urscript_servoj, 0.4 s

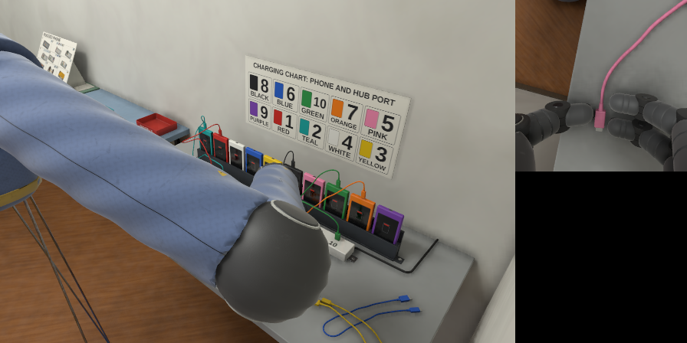R joints 49 71 -82 115 -71 -27 112, 482 -490 855, -4 -8 -100, 95 30 -6, 16, tips 0 -20 158, 15 18 160, -15 19 159. Torso joints 914. Base. Camera 39 -950 1661, 58 61 -54, 73 -69 1
servoj([0.8533, 1.2470, -1.4311, 2.0122, -1.2361, -0.4641, 1.9603])
rq_move(228)
set_thumb([0.000, -0.020, 0.158])
set_index([0.015, 0.018, 0.160])
set_middle([-0.015, 0.019, 0.159])
set_torso([0.914])
set_base([0.000, 0.000, 0.0000])

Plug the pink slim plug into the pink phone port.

servoj([0.8624, 1.2551, -1.4232, 2.0275, -1.2544, -0.4566, 1.9722])
rq_move(224)
set_thumb([0.000, -0.022, 0.159])
set_index([0.015, 0.020, 0.160])
set_middle([-0.015, 0.019, 0.160])
